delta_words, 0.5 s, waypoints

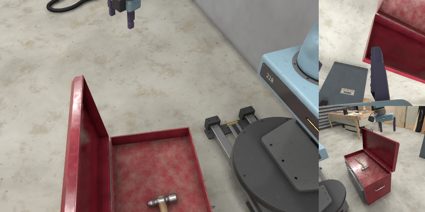R -94 448 750, -7 99 7, 69 10 -71, 72. Camera 1216, -2 72 69, 100 2 0

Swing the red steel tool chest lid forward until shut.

R left 62 down 40 near 63 tipaway 4 ccw 30 tipleft 7
